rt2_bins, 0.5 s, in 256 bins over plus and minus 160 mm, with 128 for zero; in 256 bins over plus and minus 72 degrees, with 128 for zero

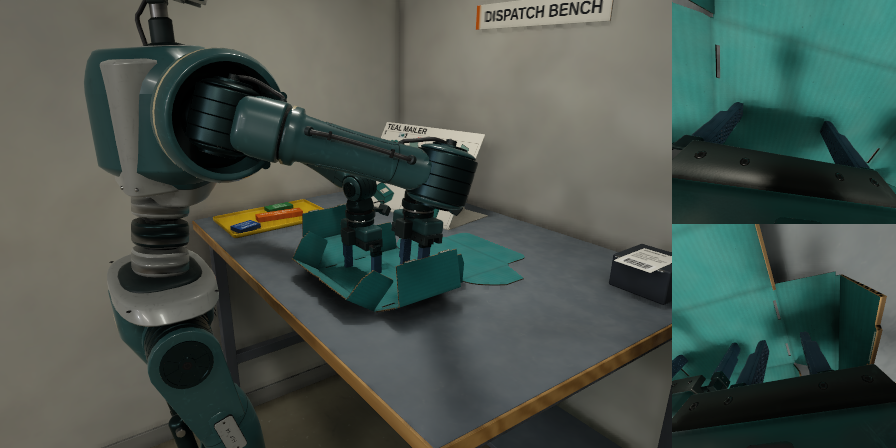R 448 -134 71, -10 0 -100, 0 -100 0, 45. L 421 26 15, 1 0 -100, 1 -100 0, 109. Base. Camera -159 -906 519, 46 83 -33, 87 -49 -3

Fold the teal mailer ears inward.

0 203 128 124 128 123 128 151 128 128 128 128 128 128 0 128 128 128
